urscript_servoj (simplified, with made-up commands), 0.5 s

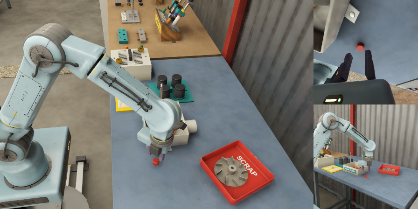R joints 3 27 -16 101 -8 63 92, 540 -121 48, 0 1 -100, 75 -67 -1, 33. Torso joints 394. Base. Camera 437 -581 715, 13 72 -68, 99 -15 3
servoj([0.0505, 0.4673, -0.2711, 1.7551, -0.1409, 1.1038, 1.6135])
rq_move(137)
set_torso([0.394])
set_base([0.000, 0.000, 0.0000])

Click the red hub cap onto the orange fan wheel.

servoj([0.0531, 0.4883, -0.2679, 1.7773, -0.1153, 1.0526, 1.6202])
